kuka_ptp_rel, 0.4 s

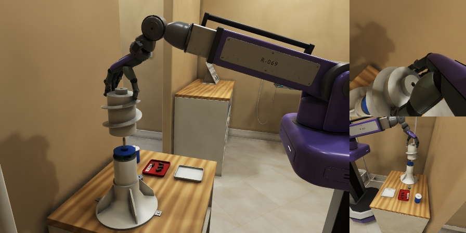R joints -11 105 48 -7 -68 12, 664 111 435, 0 -1 -100, 100 -1 0, 84, tips 16 2 123, 22 101 120, 3 100 123, -12 96 120, -28 96 101. Torso joints 700. Camera 303 723 584, 27 -91 -30, -96 -29 2

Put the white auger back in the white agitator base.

PTP_REL {A1 -0.73, A2 -5.14, A3 -12.8, A4 -0.79, A5 5.00, A6 1.53}
GRIP(69.4)
